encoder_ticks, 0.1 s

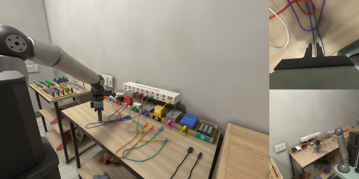R joints 39 9 -35 118 6 55 47, 170 -381 33, 0 0 -100, -83 56 0, 14. Torso joints 247. Base. Camera -393 -30 423, 62 -72 -31, -76 -65 2
2489,2146,1649,3385,2114,2679,2584,14,247,0,0,2048

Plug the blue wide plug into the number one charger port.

2499,2167,1650,3400,2132,2648,2563,14,247,0,0,2048
